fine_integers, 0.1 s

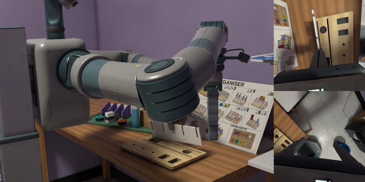R 349 -481 971, 0 0 -100, -63 -78 0, 128. L 523 -16 821, 17 -7 -98, -96 -22 -15, 5. Base. Camera -253 -1192 1269, 45 87 -20, 88 -47 -4
34882,-48097,97140,-29622,10450,-55,12800,52288,-1580,82144,-23948,19307,-2784,501,0,0,0

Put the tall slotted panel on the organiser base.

34875,-48116,97134,-29622,10451,-56,12800,52103,-1511,81716,-24018,19357,-2677,0,1,-7,-4
